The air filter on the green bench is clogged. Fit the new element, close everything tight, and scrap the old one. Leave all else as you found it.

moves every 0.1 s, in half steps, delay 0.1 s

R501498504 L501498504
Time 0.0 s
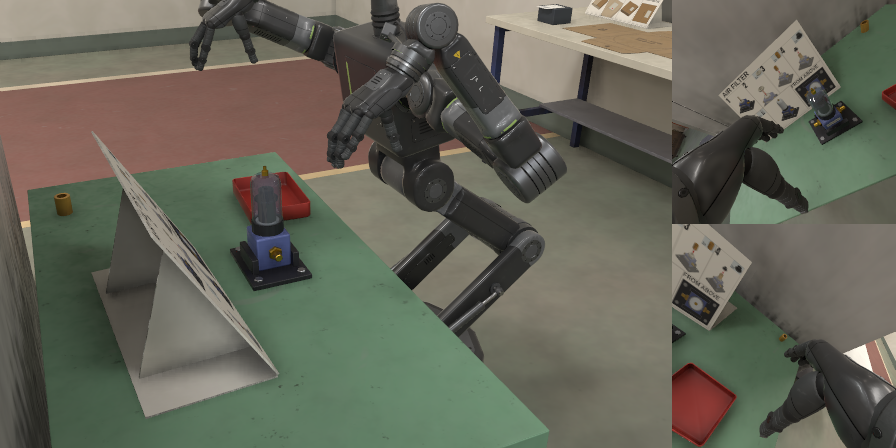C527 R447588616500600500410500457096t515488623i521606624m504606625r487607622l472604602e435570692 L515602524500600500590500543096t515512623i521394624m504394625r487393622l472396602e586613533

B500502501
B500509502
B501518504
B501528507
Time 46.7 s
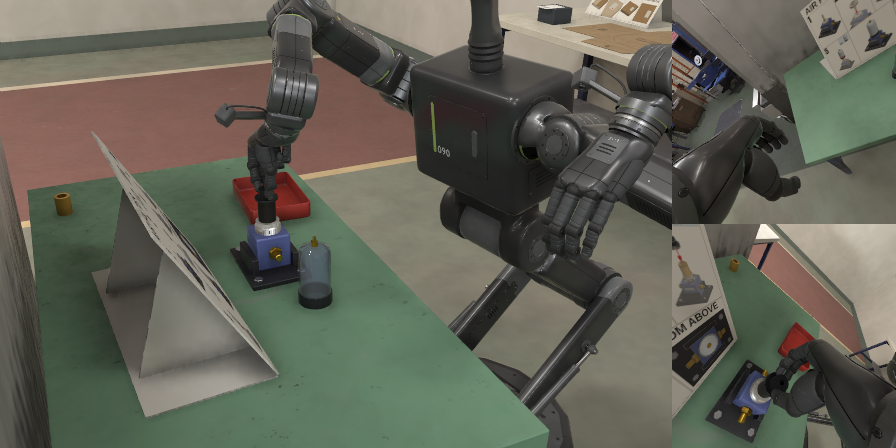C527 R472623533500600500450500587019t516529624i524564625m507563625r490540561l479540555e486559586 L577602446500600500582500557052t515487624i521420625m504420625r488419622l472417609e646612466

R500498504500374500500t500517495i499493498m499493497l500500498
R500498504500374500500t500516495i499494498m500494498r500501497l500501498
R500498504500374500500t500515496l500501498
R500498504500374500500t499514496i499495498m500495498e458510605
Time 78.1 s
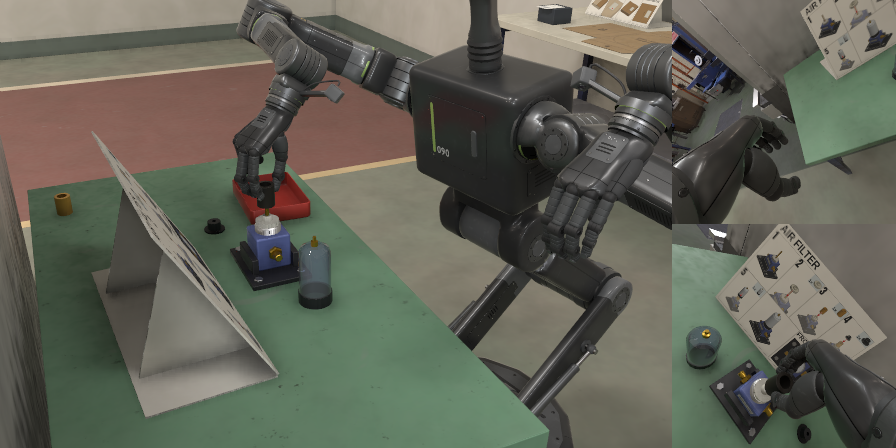C527 R472621533500600500429500429026t515526624i524566625m506567625r490542556l478541551e467569628 L577602446500600500582500557052t515487624i521420625m504420625r488419622l472417609e646613466

R492466588500492500500t500508498
R490496610500490500500i499496499
R489524619500488500500e511544626
R489538615500488500500t501509498
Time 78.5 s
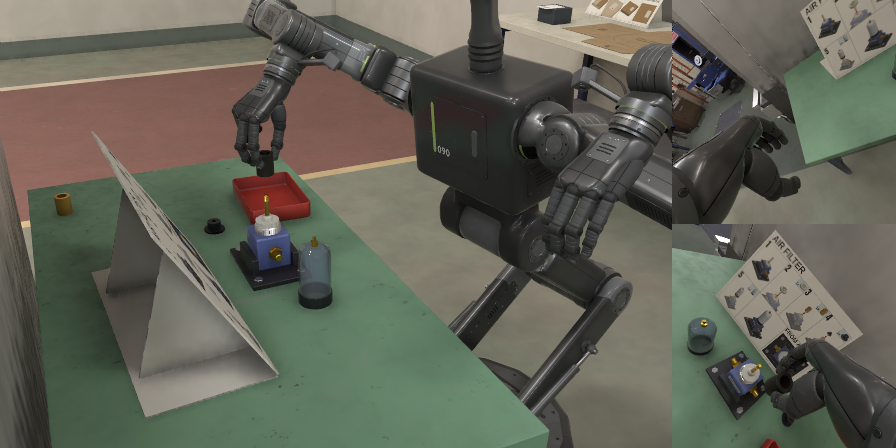C527 R471613548500600500433500426026t515526624i524566625m507567625r490543556l478541551e468570644 L577602446500600500582500557052t515487624i521420625m504420625r488419622l472417609e646613466

R490550610502488499500
R489554609502488499500t501510498m500495498
R490558610502488499500
R490556610500488500500
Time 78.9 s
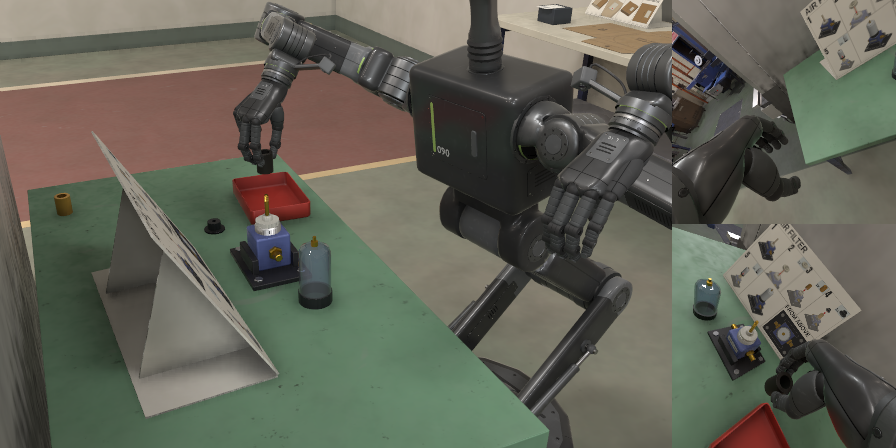C527 R469622569500600500439500421026t515526624i524566625m507567625r490543556l478541551e472582667 L577602446500600500582500557052t515487624i521420625m504420625r488419622l472417609e646613466

R492556610500488500500
R490556604500488500500
R492552582500490500500
R495546555502492499500
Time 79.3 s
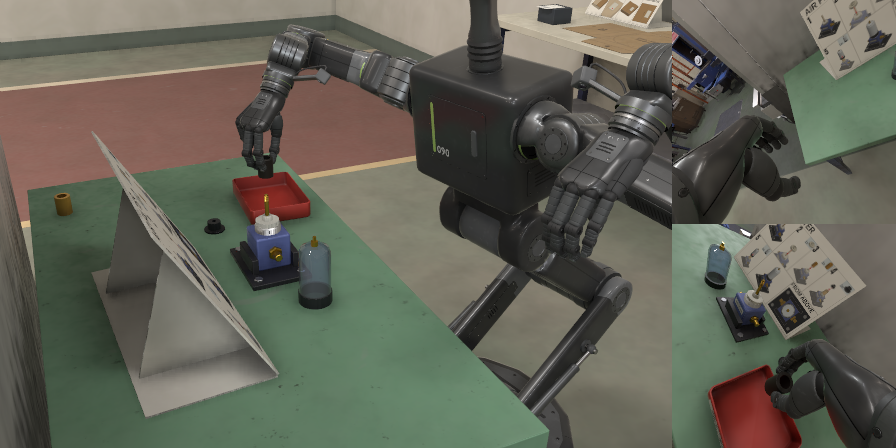C527 R467633590499600500446499416026t515526624i524566625m507567625r490543556l478541551e485598688 L577601447500600500582500557052t515487624i521420625m504420625r488419622l472417609e646613466

R498528529502494499500
hold
hold
hold
